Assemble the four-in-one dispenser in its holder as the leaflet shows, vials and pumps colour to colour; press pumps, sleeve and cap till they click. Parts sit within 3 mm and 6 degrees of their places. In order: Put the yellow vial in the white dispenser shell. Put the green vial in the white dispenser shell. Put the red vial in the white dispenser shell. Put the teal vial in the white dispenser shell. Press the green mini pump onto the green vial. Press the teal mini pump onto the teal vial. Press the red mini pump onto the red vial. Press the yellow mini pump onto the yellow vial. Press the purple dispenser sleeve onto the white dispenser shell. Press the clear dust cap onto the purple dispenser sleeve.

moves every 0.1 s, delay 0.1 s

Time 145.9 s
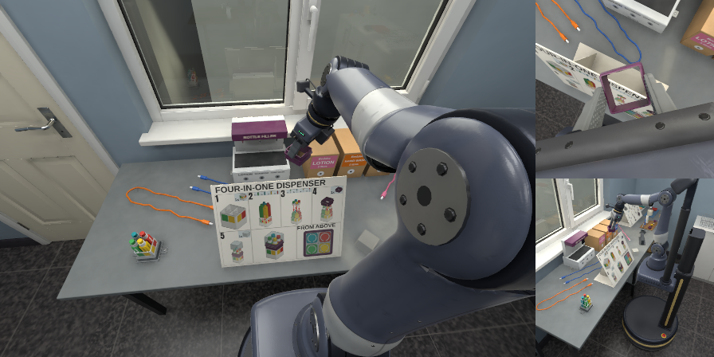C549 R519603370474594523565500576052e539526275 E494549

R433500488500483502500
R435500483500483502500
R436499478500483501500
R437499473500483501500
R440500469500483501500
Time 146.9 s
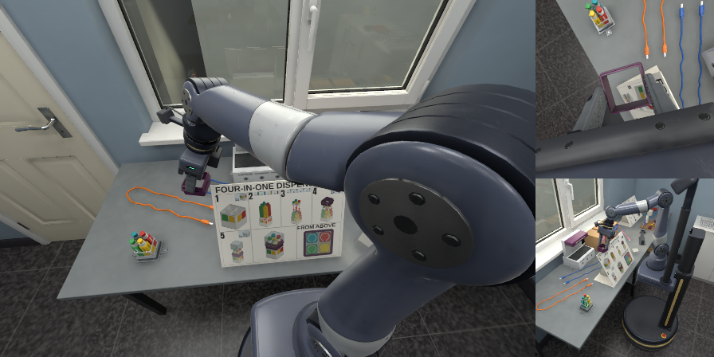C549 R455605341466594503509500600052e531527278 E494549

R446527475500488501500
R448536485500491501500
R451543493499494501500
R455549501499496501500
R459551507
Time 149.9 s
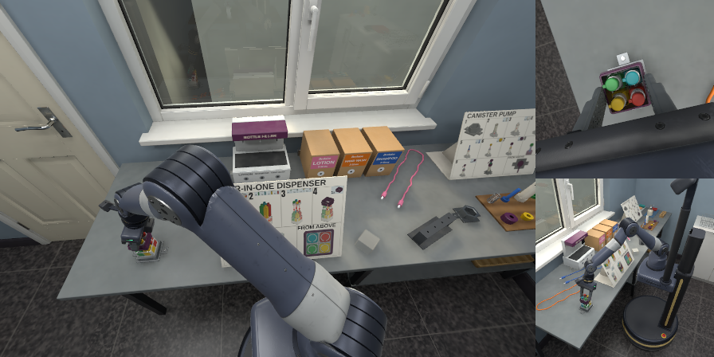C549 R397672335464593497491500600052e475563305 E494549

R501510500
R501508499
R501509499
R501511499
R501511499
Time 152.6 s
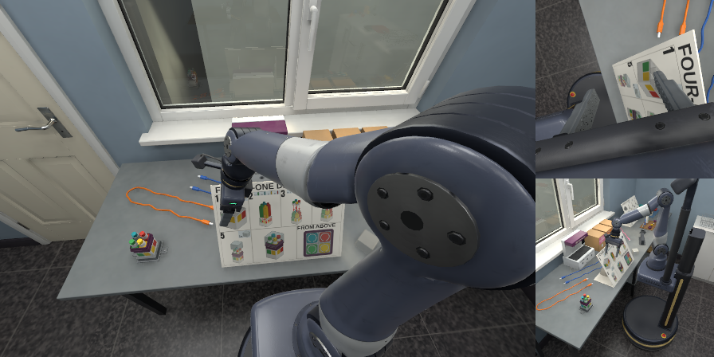C549 R477626337468595498491499600076e534527277 E494549

R566499511500512498500
R567501505500512499500
R567503500499513499500
R567505497499515499500
R567509497500516499500
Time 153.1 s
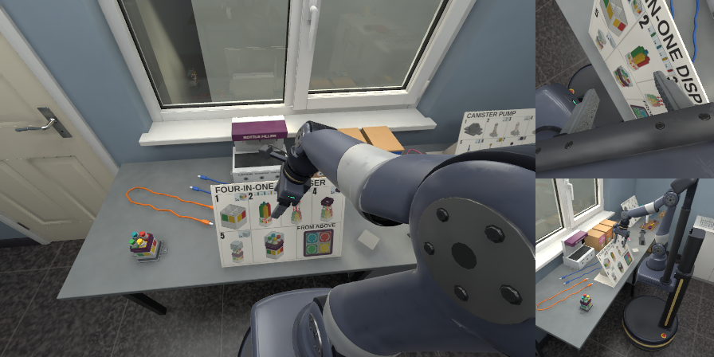C549 R512626342469595505514500599076e539526267 E494549

R566513498500517499500
R564518500499516499500
R564523502499516499500
R563529504500515499500
R559532505500513499500
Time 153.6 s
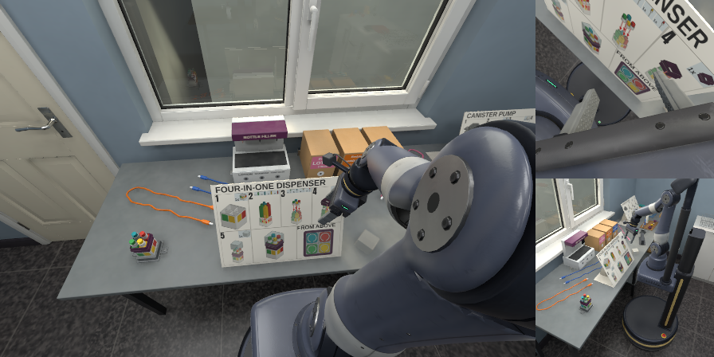C549 R546634341471595513543501590076e539526272 E494549

R557536503500511499500
R555539501500510499500
R554541497500509500500
R554542495500508500500
R551540495501507500500
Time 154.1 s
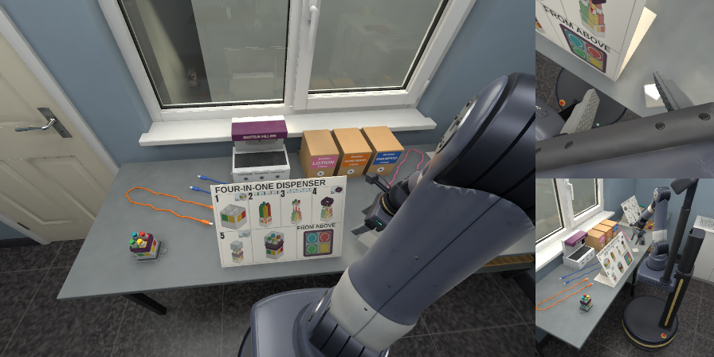C549 R576653342473595519560501580076e557531291 E494549

R546536497501506499500
R535527499500504499500
R523518500500502499500
R512509500
R504503500
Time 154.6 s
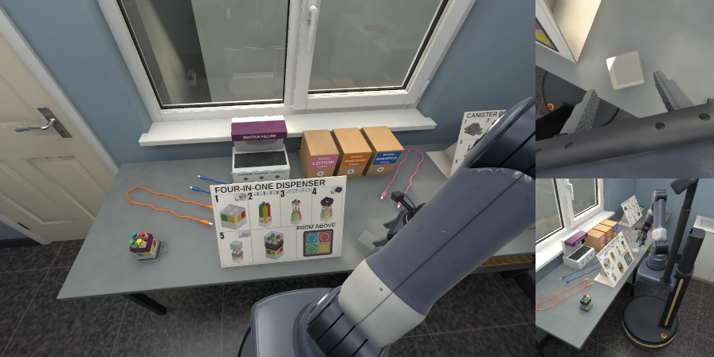C549 R596670341475594522567501575076e577541301 E494549

hold
hold
R494513501500501500500
R489525503500502500500
R489529505500502500500
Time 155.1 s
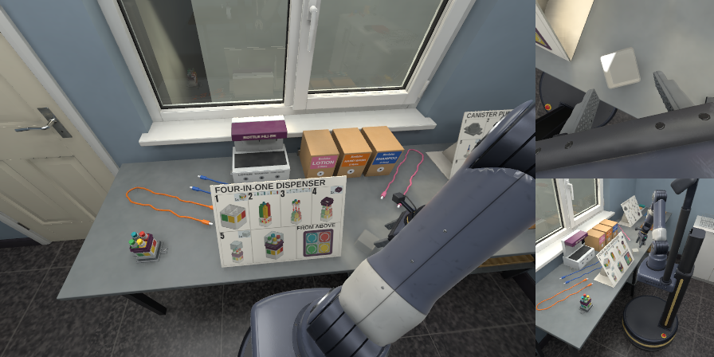C549 R596674341475594522568500574076e581545305 E494549

R492525505
R493523505500501500500
R494522505
R495517504
R497511503
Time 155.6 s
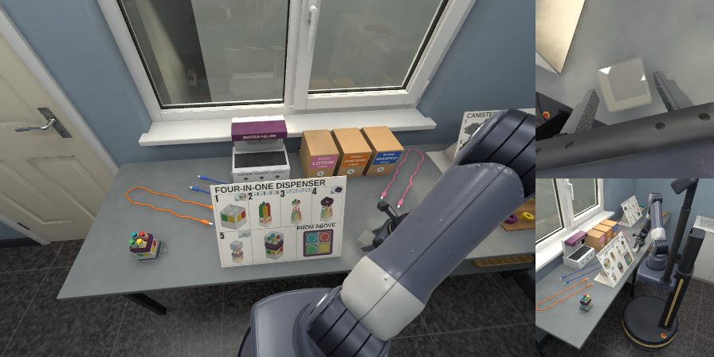C549 R592688344476594522569501572076e586553313 E494549

hold
R499501500
R500500500501500500500
R500500499501500500460
R500499499500500500460
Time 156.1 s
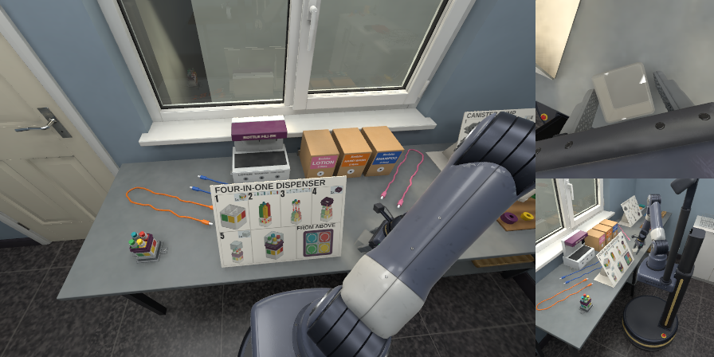C549 R591690345476594523569500572076e586554314 E494549

R499499500500500500460
R499500500500500500460
R500500499500500500490
R500500499500500500490
R500500500500500500490
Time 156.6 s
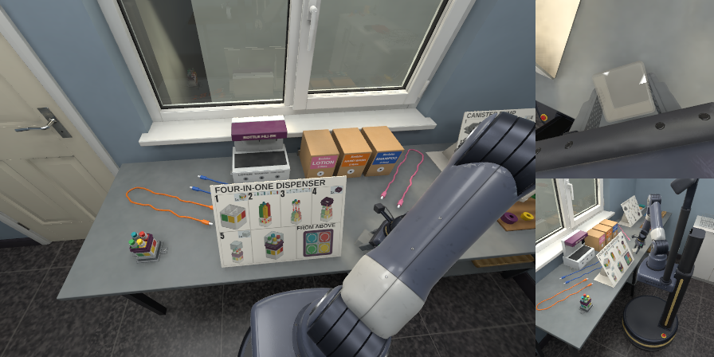C549 R591690344476594523569500572058e586554313 E494549

hold
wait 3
R499484499
R498466499500501500500
R495451499500502500500
R492442500500503500500
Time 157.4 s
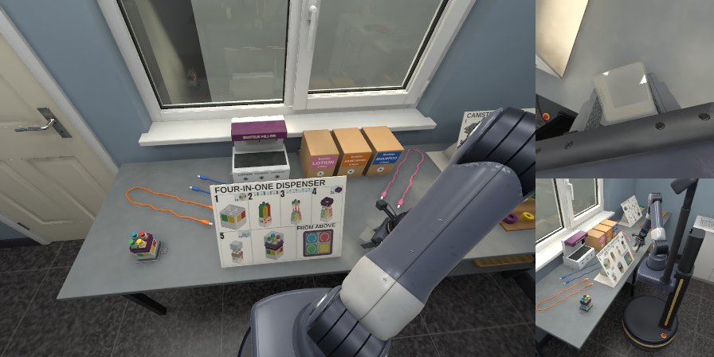C549 R591680344476594523570500572058e578544307 E494549

R490437499499504500500
R488434499499503500500
R485434499500502500500
R484436499500502500500
R482437500
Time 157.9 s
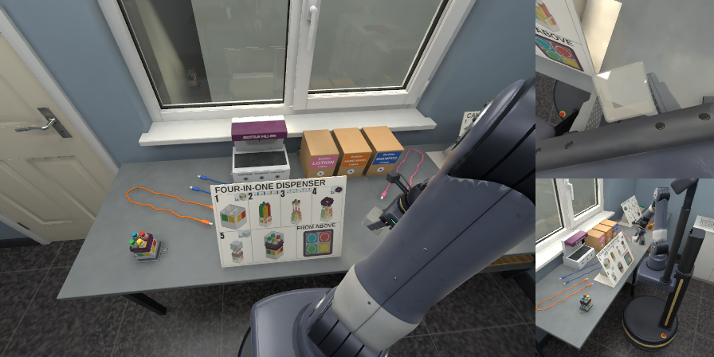C549 R585649344478595524573499568058e558531290 E494549

R479437501
R472441503500498500500
R464446507500494500500
R454456513500490501500
R446466518500487501500
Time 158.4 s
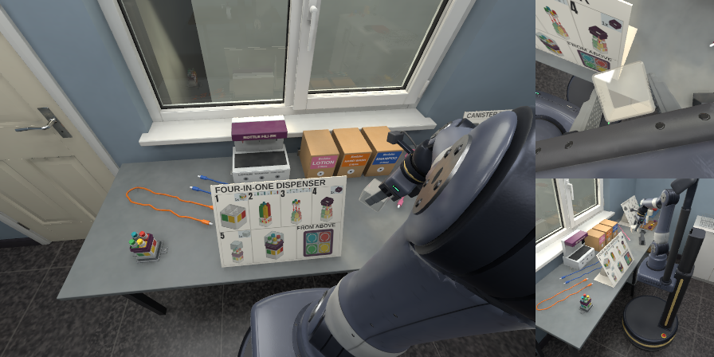C549 R572617345479595523572499570058e539526270 E494549

R442478521501485501500
R439486522501484502500
R435493521501483502500
R435498518501484501500
R434499514501484501500
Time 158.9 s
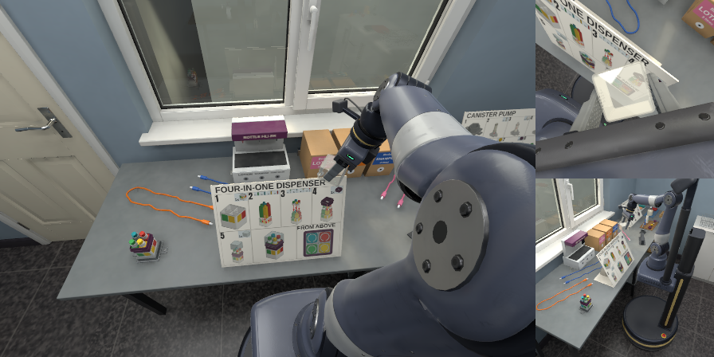C549 R541606355473595517550499586058e538526266 E494549

R433499509500485502500
R433499504500486502500
R431500499501485502500
R433500494501486502500
R433500489500486502500
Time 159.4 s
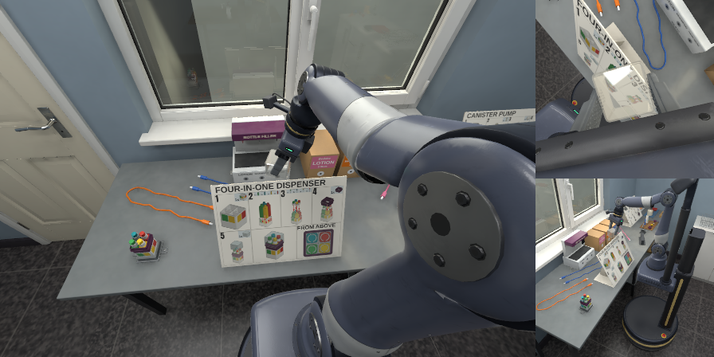C549 R505605358469595510525498597058e538526272 E494549

R435499483500487502500
R436500477500487502500
R439500471500487502500
R442501467500487502500
R443506463499488502500
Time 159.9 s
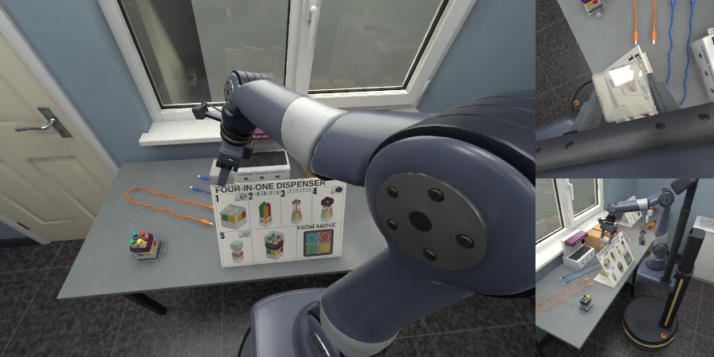C549 R471605347466594502502498600058e534527277 E494549

R444511465499489502500
R443519470499490502500
R444528477499493502500
R447537486499496502500
R450543494499498503500
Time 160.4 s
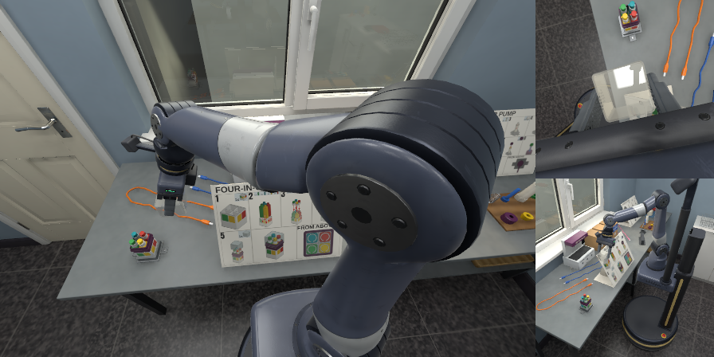C549 R442613331465594495484499599058e523529283 E494549

R455549503499501503500
R459552509500503502500
R462553511500504502500
R462553512499504502500
R461548511499504502500
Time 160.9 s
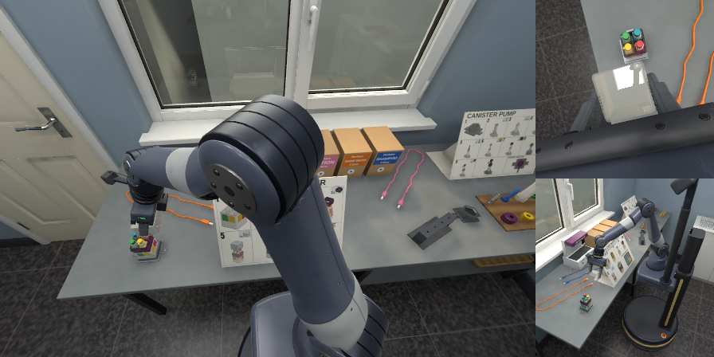C549 R416642333462592495487500599058e495543298 E494549

R461541508500503502500
R466529504
R475516501
R487507500
R496503499
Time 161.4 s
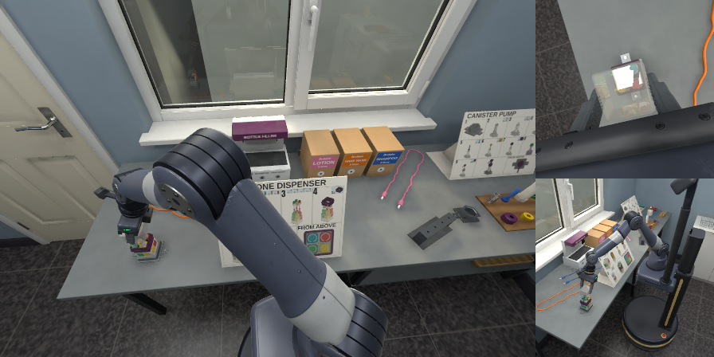C549 R399657335461592496490500600058e482555303 E494549

hold
hold
hold
R501499500
R502499500
R502498500
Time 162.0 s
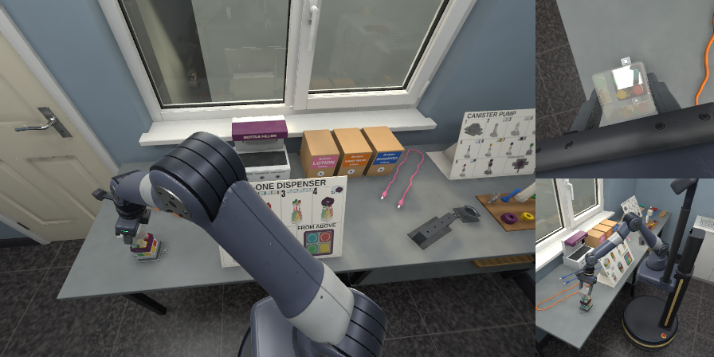C549 R398658335460592496490500600058e482555303 E494549

R502498500
hold
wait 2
R501507500500501502500
R501514499500501504500
R502517499499500504500
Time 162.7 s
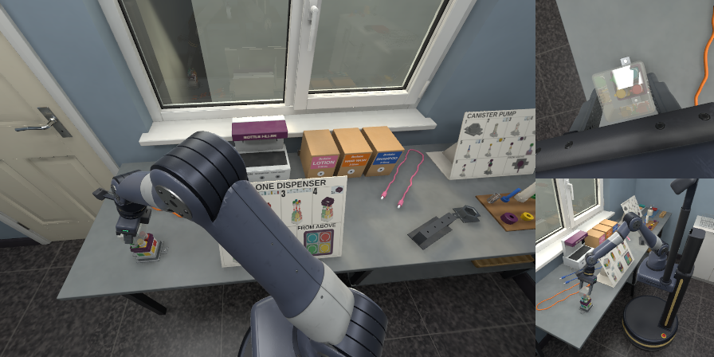C549 R398659335459591496491500600058e482555303 E494549

R501514500
R501512500500500501500
R501509500
R501505499
R501502499
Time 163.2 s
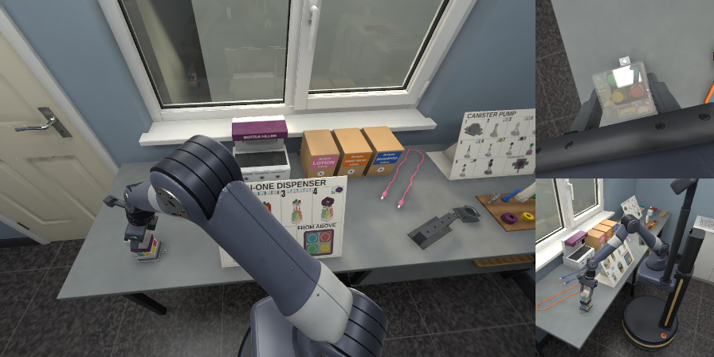C549 R399667335456590496491500600058e480558305 E494549

R500500499
R499500500
R499499500
R499499499
R499501499500500498500
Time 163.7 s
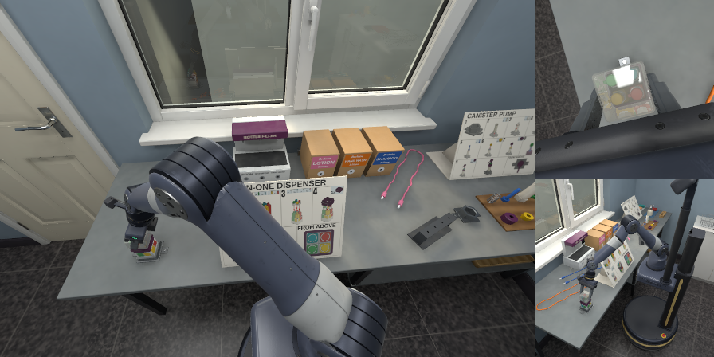C549 R398668335456590496491500600058e479559305 E494549

R500503499500500495500
R500504500501500492500
R500504500501500492500
R501504500501500494500
R502505500
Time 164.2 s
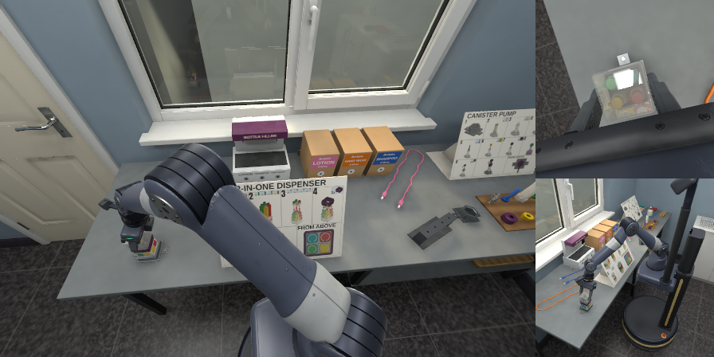C549 R397669335465594496491500600058e476562305 E494549

R501504499
R501505499
hold
hold
hold
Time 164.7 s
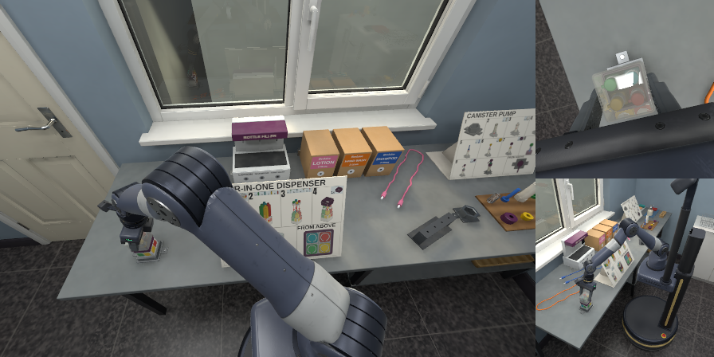C549 R397671335467594497491500600058e475563305 E494549

R501502500500500500516
R501498500
R501488500
R502477500
R503472500
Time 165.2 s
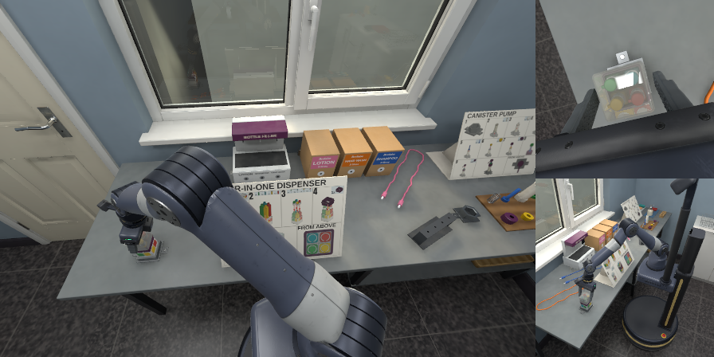C549 R397669335467594497491500600074e476562305 E494549

R504471500
R503475500
R502482500
R501490500
hold
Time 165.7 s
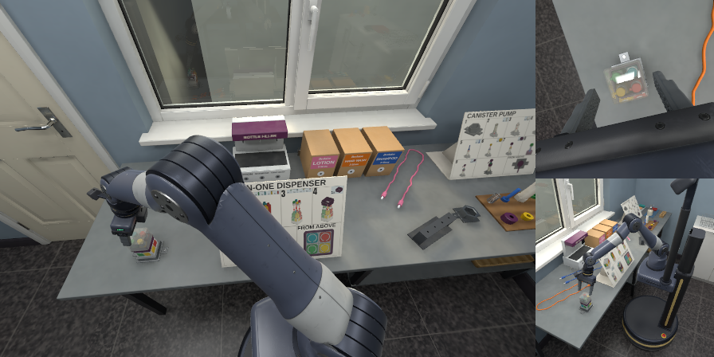C549 R398656335467594497491500600074e481556302 E494549

hold
R501500499
hold
hold
R501500498
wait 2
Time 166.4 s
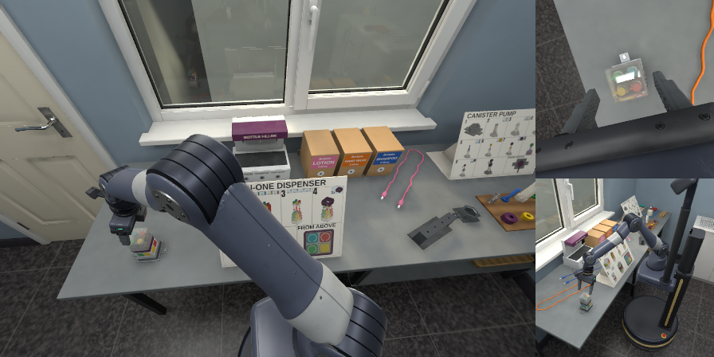C549 R398656335467594497491500600074e481555302 E494549

hold
hold
hold
hold
hold
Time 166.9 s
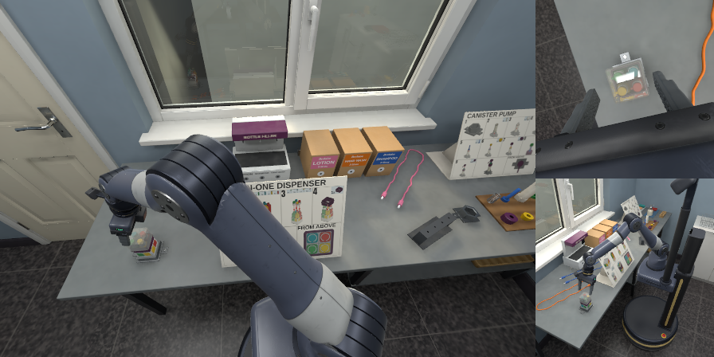C549 R398656335467594497491500600074e481555302 E494549

hold
hold
hold
hold
hold
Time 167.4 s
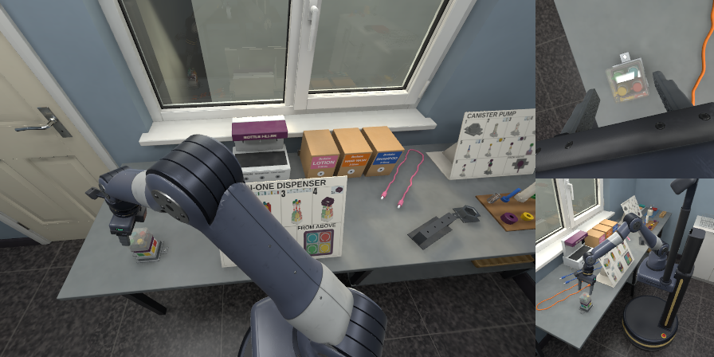C549 R398656335467594497491500600074e481555302 E494549

done
